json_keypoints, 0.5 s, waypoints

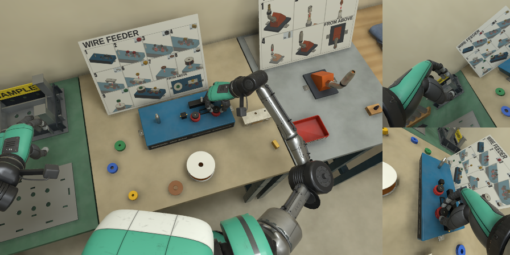R 561 -292 85, 0 2 -100, 52 85 1, 21, tips 15 26 124, 24 62 126, 7 62 126, -10 40 66, -21 39 60. L 488 220 324, 37 -3 -93, -92 8 -37, 43, tips 15 -18 124, 24 -76 126, 6 -76 126, -10 -40 66, -22 -39 60. Camera 111 -97 986, 41 -9 -91, -28 -96 -3
{"right": {"points": [561.2, -293.6, 204.7, 550.4, -309.2, 84.5, 571.8, -273.8, 85.0], "thumb": [15.1, 25.6, 124.3], "index": [23.7, 61.9, 125.9], "middle": [6.6, 62.1, 125.6], "ring": [-9.9, 40.2, 65.8], "little": [-21.3, 39.4, 59.8]}, "left": {"points": [443.4, 223.6, 435.0, 458.6, 222.4, 311.8, 517.2, 217.4, 335.4], "thumb": [15.3, -17.5, 124.4], "index": [23.7, -75.7, 125.5], "middle": [6.5, -76.1, 125.6], "ring": [-9.8, -40.2, 66.2], "little": [-21.5, -38.6, 60.0]}}

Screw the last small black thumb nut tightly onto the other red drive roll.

{"right": {"points": [560.6, -294.2, 204.3, 553.0, -299.5, 84.2, 568.6, -284.9, 84.4], "thumb": [19.0, 62.5, 109.6], "index": [21.6, 45.9, 118.5], "middle": [5.1, 46.2, 117.2], "ring": [-9.9, 40.1, 61.1], "little": [-20.8, 39.4, 56.7]}, "left": {"points": [443.3, 223.8, 435.0, 458.4, 222.6, 311.8, 517.2, 217.6, 335.5], "thumb": [15.2, -17.4, 124.4], "index": [24.2, -76.4, 125.5], "ring": [-9.9, -40.2, 65.9], "little": [-21.8, -39.7, 58.7]}}
